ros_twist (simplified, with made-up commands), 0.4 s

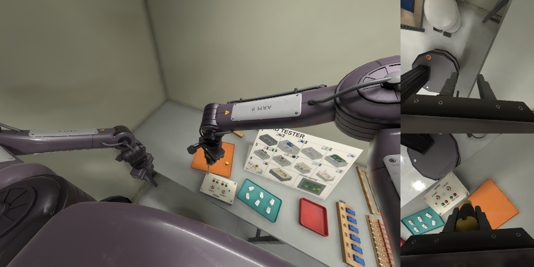R 421 92 209, -1 1 -100, 57 82 0, 33. L 292 366 103, 0 0 -100, 99 12 0, 42. Base. Head 20 50. Camera 127 30 755, 60 22 -77, 34 -94 0

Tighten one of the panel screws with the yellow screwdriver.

right_twist: {linear: {x: -0.001, y: 0.000, z: -0.013}, angular: {x: 0.00, y: 0.01, z: -1.22}}
right_gripper: {position: 0.000}
left_twist: {linear: {x: 0.000, y: 0.000, z: 0.000}, angular: {x: 0.00, y: 0.00, z: 0.00}}
left_gripper: {position: 0.042}
cmd_vel: {linear: {x: 0.000, y: 0.000}, angular: {z: 0.000}}
head: {pan: 0.00, tilt: 0.00}
